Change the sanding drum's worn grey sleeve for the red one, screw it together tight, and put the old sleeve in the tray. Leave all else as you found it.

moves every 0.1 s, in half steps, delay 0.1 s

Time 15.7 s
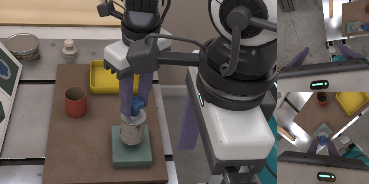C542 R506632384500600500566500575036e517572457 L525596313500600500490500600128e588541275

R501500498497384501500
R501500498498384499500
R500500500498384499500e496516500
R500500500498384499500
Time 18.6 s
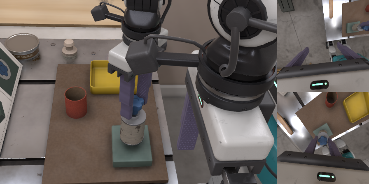C542 R506632384500600500565500576046e517573458 L525597313500600500490500600128e588541274

R500500500498616499500
R500500500498616499500
R500500500500616500500e512472498
R500500500501616498500
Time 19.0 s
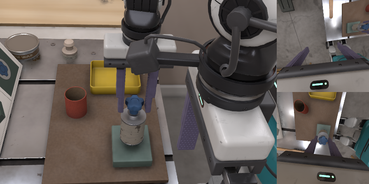C542 R506632384500600499600500496046e519568458 L525596313500600500490500600128e588541275

R500500500500616500500
R500500500500616500500
R500498500500614500500e517468496
R500500500500616500500
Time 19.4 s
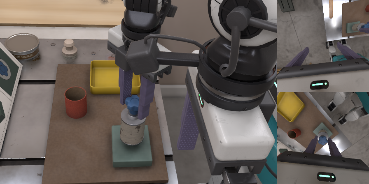C542 R506632384500600500559500420046e521562457 L525596313500600500490500600128e588541274

R500500500500616500500
R500500500500616500500
R500498500500616500500e523466490
R500500500500604500500
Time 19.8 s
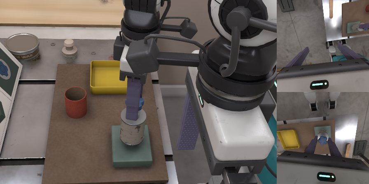C542 R506632384500600500474500403046e525555456 L525596313500600500490500600128e588541274

R500500500500586500500
R500500500500558500460
R500500500500524500460
R500500500500504500460
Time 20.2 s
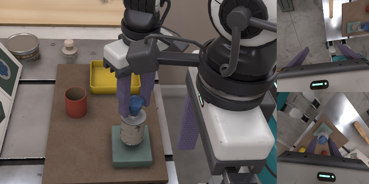C542 R506632384500600500421500439046e529550454 L525596313500600500490500600128e588541275

hold
R500500500500500500460
R498500499500500500490
R500500500500484500490
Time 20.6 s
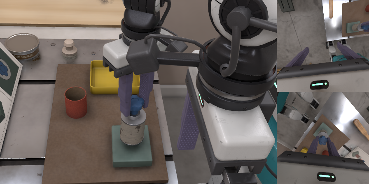C542 R506632384500600500419500441036e529550454 L525596313500600500490500600128e588541275

R500500500500454500490
R501500498500424500500
R500500500500402500500
R500500500500388500500
